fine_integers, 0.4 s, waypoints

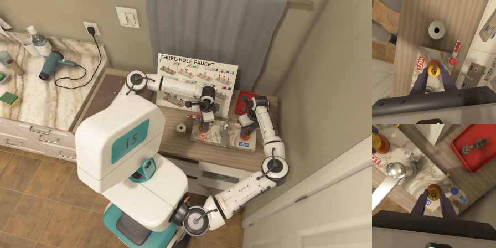R 572 -215 73, 0 0 -100, 83 -55 0, 37. L 489 -11 73, 0 0 -100, 71 70 0, 38. Base. Camera -54 -275 1115, 41 29 -86, 56 -83 -1
57184,-21495,7267,27681,14816,-9,3709,48931,-1104,7305,-12079,-28964,-18,3764,0,0,0

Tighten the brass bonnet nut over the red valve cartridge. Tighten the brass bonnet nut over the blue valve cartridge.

57140,-21585,7267,31369,1427,-19,2747,48992,-1113,7295,-23371,-20931,-48,29,2,3,1
